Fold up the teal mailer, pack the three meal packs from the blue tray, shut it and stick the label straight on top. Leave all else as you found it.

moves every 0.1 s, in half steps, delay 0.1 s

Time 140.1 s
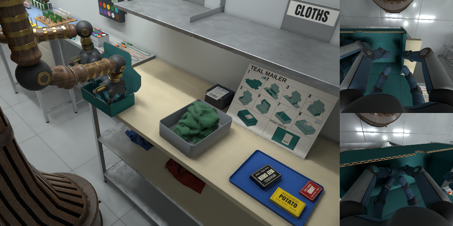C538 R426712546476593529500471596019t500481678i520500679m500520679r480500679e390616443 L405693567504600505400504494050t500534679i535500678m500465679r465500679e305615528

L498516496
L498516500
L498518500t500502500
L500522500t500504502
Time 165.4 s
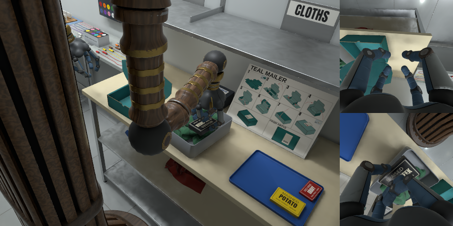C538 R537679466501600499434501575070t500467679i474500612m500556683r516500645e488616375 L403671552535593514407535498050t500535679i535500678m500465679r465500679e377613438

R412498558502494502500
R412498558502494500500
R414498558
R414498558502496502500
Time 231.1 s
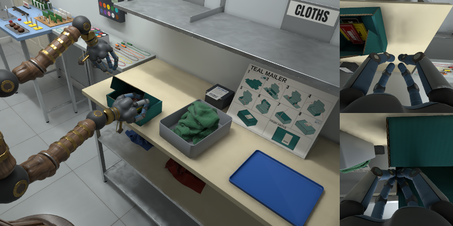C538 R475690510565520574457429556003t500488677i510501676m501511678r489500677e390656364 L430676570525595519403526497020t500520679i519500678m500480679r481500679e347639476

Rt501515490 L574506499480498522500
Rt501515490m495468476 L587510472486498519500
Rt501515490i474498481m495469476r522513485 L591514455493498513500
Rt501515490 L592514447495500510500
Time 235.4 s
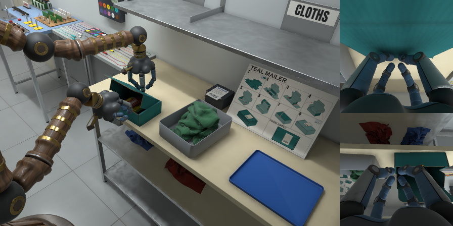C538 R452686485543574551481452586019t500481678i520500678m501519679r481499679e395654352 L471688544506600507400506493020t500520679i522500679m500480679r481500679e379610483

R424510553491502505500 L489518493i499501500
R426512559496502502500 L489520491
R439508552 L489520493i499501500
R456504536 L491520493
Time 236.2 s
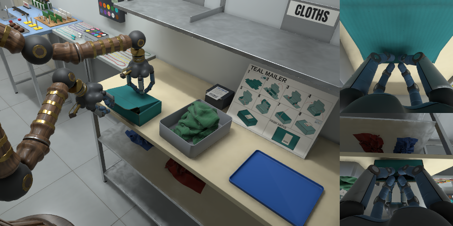C538 R432689499540579546483457589019t500481678i520500678m501519679r481499679e392656366 L469693542506600507400506493020t500520679i520500679m500480679r481500679e377612482

L494518497t500504501
L494518499t500504501i500500499
L494516499
R498500500
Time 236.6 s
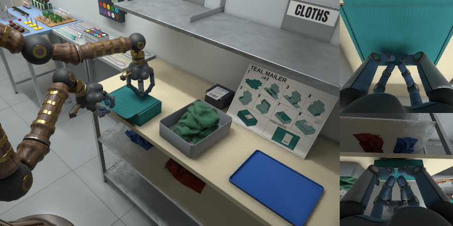C538 R432689499540579546483456588019t500481678i520500678m501519679r481499679e392656366 L469695542506600507400506493020t500520678i519500678m500480679r481500679e378612482

hold
Lt500501500i498500499m500504498r504500498
Lt500497499i493500497m500508496r509500496
R505504507 L490508495502500496500t500489494i482500490m500519489r520500489
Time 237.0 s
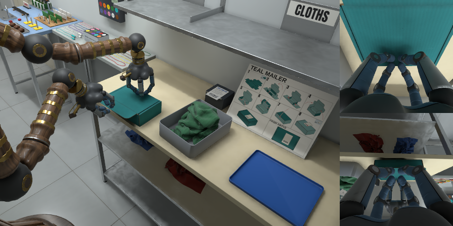C538 R432689499540579546483457588019t500481678i520500678m501519679r481499679e392656366 L469695542505600506400505493015t500519677i517500677m500484677r484500677e378611482

R516510518 L487498487505500494500t500480488i471500480m500529480r530500479e481538466
R520516522 L491490491507500495500t500478485i468500475m500532475r532499474e485530470
R514524517 L500486504507500495500r530499475
R507528509 L507496515
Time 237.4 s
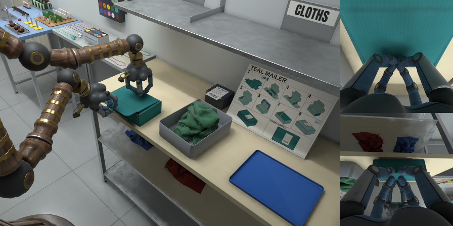C538 R436692503540579546483457589019t500481678i520500678m501519679r481500679e391656370 L468695541508599510401509494001t500512674i509501673m500491673r492501673e375618477

R500526504m499501500r499501500 L512504517t500505505i506499506m500495506r495499506
R498518500 L509510513
L503514506t500502504i503499505m500497504r497499504
R498512498507500493500 L498516500t500499502i498499502m500503501r503500501
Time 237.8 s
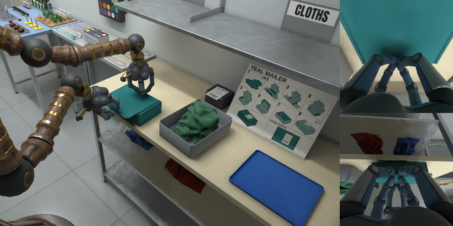C538 R436697504540579546483457589020t500480678i520500678m500520679r480500679e391656369 L471695544509599510401509494009t500514677i513501678m500486679r487500679e377613481

R496530498518500484500 L496520500t500498502i497499501m500505500r505500500
R498542500526500476500 L496524500t500497501i496500501m500506500r506500500
R502544502531500475500m501500500r501499500e513496453 Lt500496501i496500500m500507499r506500499
R506542505529500475500m502499500e511496465 Lt500496500i495501500
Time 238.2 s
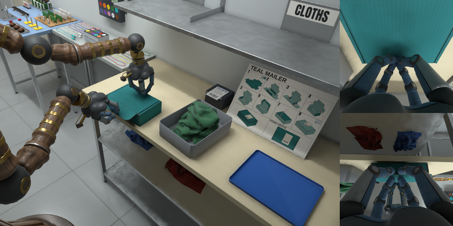C538 R436703504552563558476445580020t500480678i520500678m498520679r479501679e393655360 L471695544509599511401510494005t500512679i510499679m500487682r489500681e378612482

R509540509529498475500 Lt500495500
R509534511528498477500m503499500r502498499 Lt500489494i484501491m500521488r520501489
R511526511526500476500m502499500e504502502 Lt500477485i468501477m500537474r535501475
R511520513526500476500e513502513 Lt500468475i455501461m500549458r547501459
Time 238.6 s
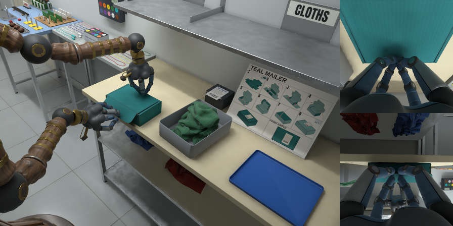C538 R438709506561539569465435567019t500480678i520500678m500519678r481500679e394655357 L471695544508599510401509494001t500510679i509499680m500489681r491499681e378611482

R513514515526500476500e516502522 Lt500469477
R513506513526500476500e513502529 Li457501463m501548460
R513494513528500477500m500501501r499500501 L494524497
R513486515526500478500 L494522497
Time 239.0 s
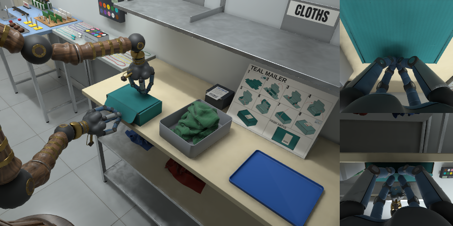C538 R440710509565516575454430555017t500480678i520499678m502517677r481499678e396655363 L471695544509599510401510494000t500509678i508499679m499489681r491499680e378612482

R511474515520500482500i500501501m500503502 L492520495
R509464515513500487500t500500501 L491520493
R509458513i500502501m499502501 L489520493m501548459
R507462511504500498500m499501500 L489520491
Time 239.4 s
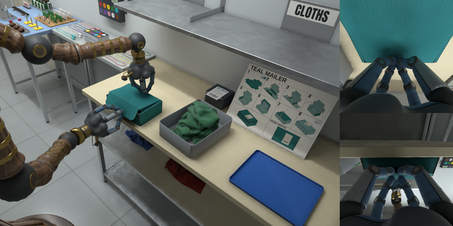C538 R442704511565500576446430546021t500480679i519499679m501520679r480499679e396656366 L472694545510599511401510494000t500507678i508498679m499488681r491498680e378612482

R505476509t500501500
Ri501502501
Ri501503501m500499500 L491526493
hold
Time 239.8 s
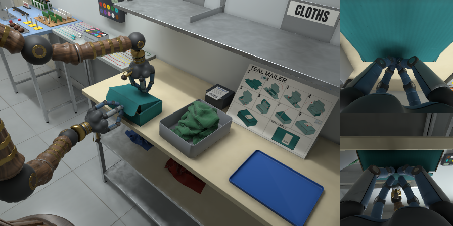C538 R443701512565499576446429546021t500480679i519499679m500520679r480500679e396656365 L472693545510599511401510494000t500507678i508498679m499488681r491498680e378612482

Ri501503500r500501499
R503486508t500501499 L493526493
R511468515500502500500 L498522498
R516456520496502504500m500500499 L500518502498502502500
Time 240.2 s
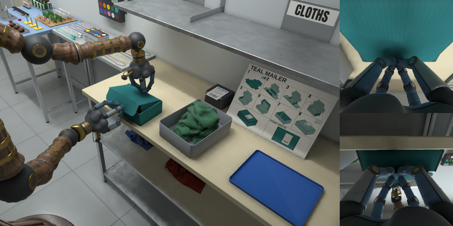C538 R443699512566500576446429546020t500480679i519499679m500520679r480500678e396656365 L472693546509599511401510494000t500507678i508498679m499489681r491498680e379610482

R516456522491502507500i502503501r500500501 L498518500
R514462517487502511500t500501500 L494520495
R513470515482502516500 L493520493t500472479r545502461
R511476513478500520500
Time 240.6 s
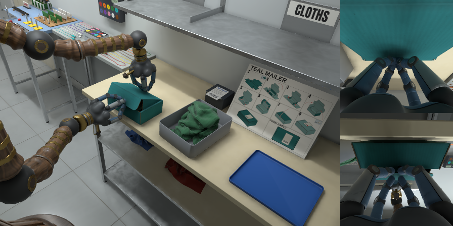C538 R446693515566510574452430553021t500480679i520500679m500520679r480501679e395656363 L473692547509599511401510494000t500507678i508498679m499488681r491498680e380608484

R511482511476500522500i501504500r500499500
R509488511476500522500t500503499i499503500
R507492509476500522500i498503499r499499500
R505494507474500524500t500502499
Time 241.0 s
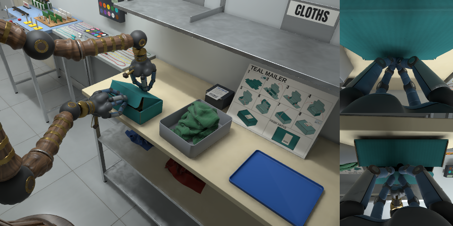C538 R447691517562534570463434565019t500480679i523501680m501519678r482500678e395656365 L473692547509599511401510494000t500507678i508498679m499488681r491498680e380608484

R504496504471500525500i497502498m499501501r498500501 L491526491t500476482i462502469m500543465r540501467
R502502502471500525500i495502498 L491526491t500481487i469501477m500536474r533501475
R498508502476500522500m498502502r497501502 L491526491t500488491i478501485m499527482r524500483
R498512500480500518500t500499501i499498500r495502503 L491524493t500490493i481501488m499524485r521501486
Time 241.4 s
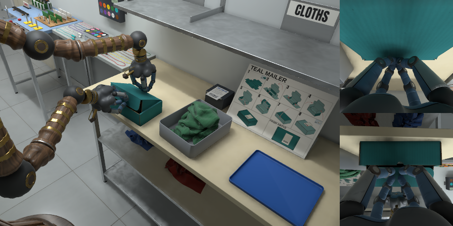C538 R447692516554558561474442577016t500482678i520502679m501517677r483498677e393656371 L473693546509599511401510494000t500508678i508498679m499488682r491498680e379609484

R496514500485500513500t500499500m498504503 L491526493t500479485i466501474m500540470r536501472
R498516498491500507500t500499500m498505503r495503503 L491526493t500472479i458502463m500548459r545501461
R498516498m498506503r494503502 L491526493r545501461
R498512498r494503502 L493526493t500472480i457503464m501549459r546501461
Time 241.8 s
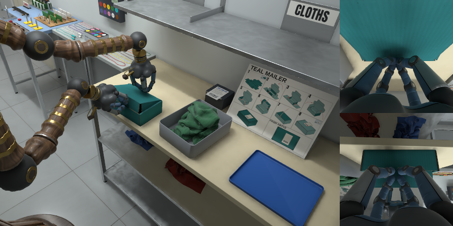C538 R446696515549567556478447582017t500481679i519500679m500517678r482499678e392656374 L473694546509599511401510494000t500508677i508497678m499488681r491499680e379609484

R498506500m498506502r494503502 L493524493t500472480
Rm498506502
hold
Rr496503502
